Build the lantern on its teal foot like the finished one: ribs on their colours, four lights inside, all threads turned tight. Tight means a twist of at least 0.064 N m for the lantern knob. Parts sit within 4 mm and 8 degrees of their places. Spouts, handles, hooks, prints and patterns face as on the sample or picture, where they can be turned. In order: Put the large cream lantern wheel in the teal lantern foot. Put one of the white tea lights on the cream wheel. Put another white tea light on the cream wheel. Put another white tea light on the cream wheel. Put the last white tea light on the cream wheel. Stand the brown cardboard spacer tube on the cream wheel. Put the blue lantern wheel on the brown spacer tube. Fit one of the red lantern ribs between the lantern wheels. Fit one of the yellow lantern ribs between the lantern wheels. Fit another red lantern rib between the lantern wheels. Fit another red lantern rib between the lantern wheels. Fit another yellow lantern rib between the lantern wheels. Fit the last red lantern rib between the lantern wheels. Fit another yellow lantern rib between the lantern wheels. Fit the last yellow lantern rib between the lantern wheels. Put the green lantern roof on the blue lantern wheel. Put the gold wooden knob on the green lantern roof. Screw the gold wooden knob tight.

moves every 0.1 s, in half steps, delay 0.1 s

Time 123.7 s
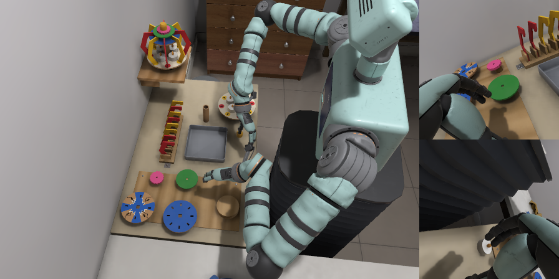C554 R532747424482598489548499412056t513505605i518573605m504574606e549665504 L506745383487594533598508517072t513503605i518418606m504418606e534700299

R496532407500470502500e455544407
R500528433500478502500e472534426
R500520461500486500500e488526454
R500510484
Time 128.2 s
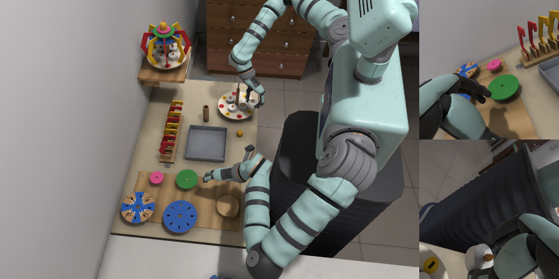C554 R543738468487598482580500440030t512514604i517557606m504556605e574654524 L506745383487594533598508517072t513503605i518418606m504418606e534700298

R467538585502492500500
R462542561502494500500
R467542538
R481532516502498502500
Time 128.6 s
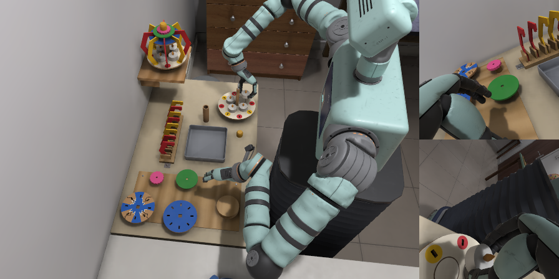C554 R537746486489598482583499445030t512514604i517557606m504556605e574658524 L506745384487594533598508517072t513503605i518418606m504418606e534700299

R495520505
R500510500
hold
R502498500
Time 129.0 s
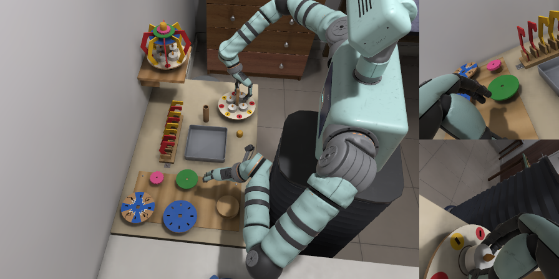C554 R534752489489598482584500446030t512514604i517557606m504556605e572662522 L506745384487594533598508517072t513503605i518418606m504418606e534700299

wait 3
R502496498
hold
hold
R502500498502500500500
R501504496502500498500
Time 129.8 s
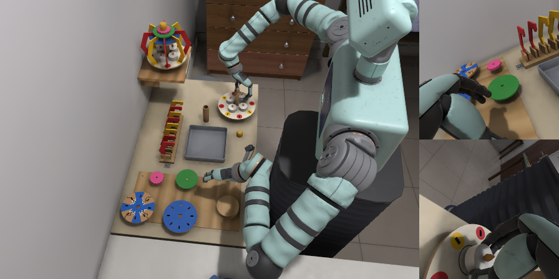C554 R534752489488598483584500446030t512514604i517557606m504556605e572662522 L506745384487594533598508517072t513503605i518418606m504418606e534700299

R503508495503500497500
R503510495505500497500
R503508493505500497500
R503504495
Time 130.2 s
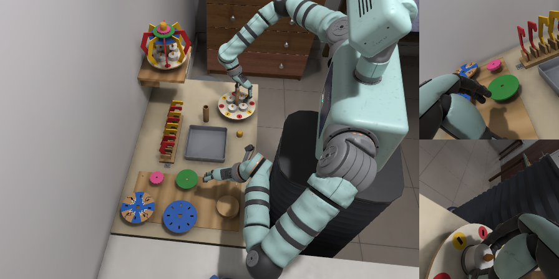C554 R534754488491598485584500446030t512514604i517557606m504556605e570664521 L506745384487594533598508517072t513503605i518418606m504418606e534700299

hold
hold
hold
R502498498t501505500i500496499m500499500
R502500498t500499500i500499500m500499500
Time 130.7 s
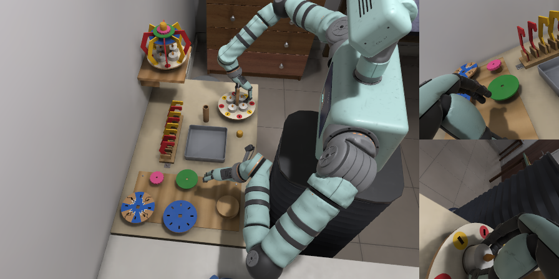C554 R535755488491599486584500446030t512514604i517557606m504556605e569664520 L506745384487594533598508517072t513503605i518418606m504418606e534700299

Ri500501500m500501500
R502496500t500499500i500502500m500502500
R500490500t500499500i500503500m500503500
R500482500t500498500i500503500m500503500
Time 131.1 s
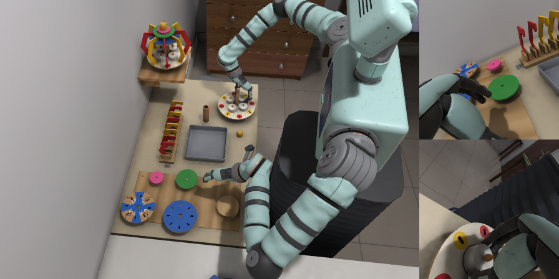C554 R535755488491599486584500446034t512512604i518559606m504558605e569664520 L506745383487594533598508517072t513503605i518418606m504418606e534700299

R502470500502498498500t500494500i500510500m500510500
R500458500502492498500t501497500e492470500
R496448501505480497500t501500500i500506499m500507500
R492442502509468496500
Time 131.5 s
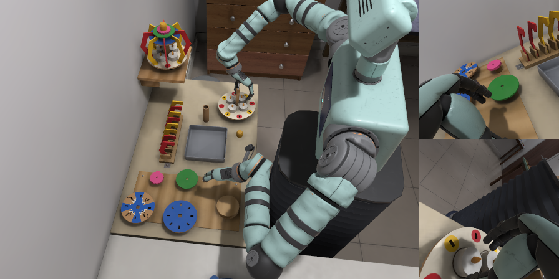C554 R534748488493599487586500450047t512508604i518568606m503567605e569660521 L506745384487594533598508517072t513503605i518418606m504418606e534700299

R486440503513452495500t500502500
R480438502518442496500
R469438501520438496500
R458440497520438498500
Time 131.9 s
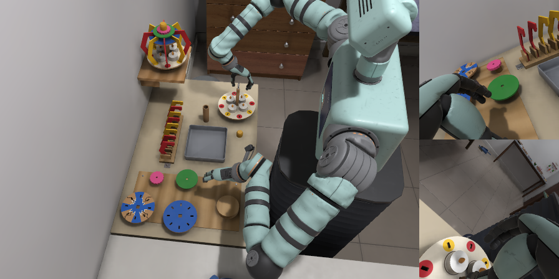C554 R531735489499600497599501485046t513510604i518569605m503568605e563652518 L506745384487594533598508517072t513503605i518418606m504418606e534700299

R446448487519438502500e442464449
R436458479519438504500e438478442
R424476470519440504500e439496436
R419498458518442506500
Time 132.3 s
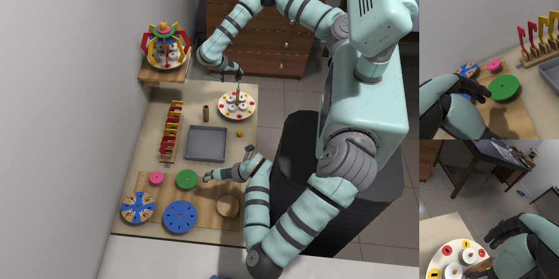C554 R517725487496599510595500532046t513510604i518569605m503568605e551645507 L506745383487594533598508517072t513503605i518418606m504418606e534700299

R421520448514448509500
R430538442510456510500
R446550440508464508500
R461554443506472507500
